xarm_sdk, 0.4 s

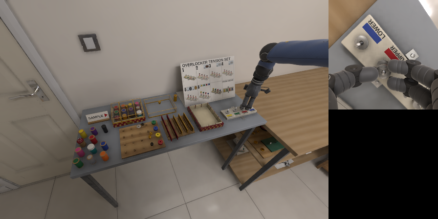R 850 -482 52, 0 0 -100, -92 39 0, 13, tips 0 -19 159, 15 16 160, -15 17 160. Base. Head 4 43. Camera 140 -1 660, 72 6 -69, 7 -100 -1
arm.set_servo_cartesian([850.2, -481.7, 52.0, -179.9, 0.3, -113.1])
arm.set_gripper_position(72)
arm.move_thumb(0.0, -19.1, 158.9)
arm.move_index(15.2, 15.7, 159.8)
arm.move_middle(-15.2, 17.1, 159.9)
base.move(0.0, 0.0, 0.0)
head.move(4.2, 43.3)

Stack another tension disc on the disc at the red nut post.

arm.set_servo_cartesian([850.3, -481.8, 41.6, -179.9, 0.3, -113.1])
arm.set_gripper_position(0)
arm.move_thumb(0.0, -16.2, 157.7)
arm.move_index(15.2, 13.7, 159.0)
arm.move_middle(-15.2, 14.1, 158.2)
head.move(4.1, 43.2)
